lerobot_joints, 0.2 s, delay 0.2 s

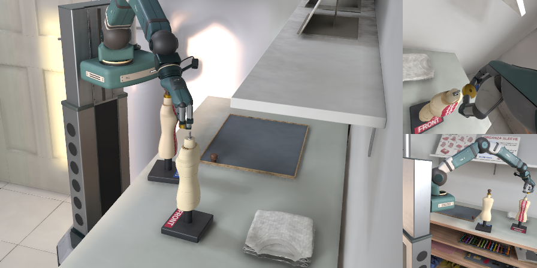R joints 26 44 69 27 6, 721 -307 327, 8 3 -100, 86 -51 5, 15, tips 17 26 107, 17 66 108, 7 45 63. Torso joints 730. Base. Camera 1542 -1178 861, -60 68 -42, 74 67 3
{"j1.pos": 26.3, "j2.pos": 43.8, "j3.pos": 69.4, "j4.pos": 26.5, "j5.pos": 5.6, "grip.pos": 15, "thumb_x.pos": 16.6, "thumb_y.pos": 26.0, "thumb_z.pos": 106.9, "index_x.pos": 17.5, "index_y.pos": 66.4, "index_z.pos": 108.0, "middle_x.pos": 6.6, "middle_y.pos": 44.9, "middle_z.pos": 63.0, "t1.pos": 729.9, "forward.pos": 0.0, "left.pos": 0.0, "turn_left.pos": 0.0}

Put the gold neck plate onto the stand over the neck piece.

{"j1.pos": 25.6, "j2.pos": 44.2, "j3.pos": 68.6, "j4.pos": 27.2, "j5.pos": 5.9, "grip.pos": 0, "thumb_x.pos": 16.6, "thumb_y.pos": 29.1, "thumb_z.pos": 105.1, "index_x.pos": 18.4, "index_y.pos": 60.5, "index_z.pos": 105.6, "middle_x.pos": 6.6, "middle_y.pos": 45.0, "middle_z.pos": 63.0, "t1.pos": 729.9, "forward.pos": 0.0, "left.pos": 0.0, "turn_left.pos": 0.0}
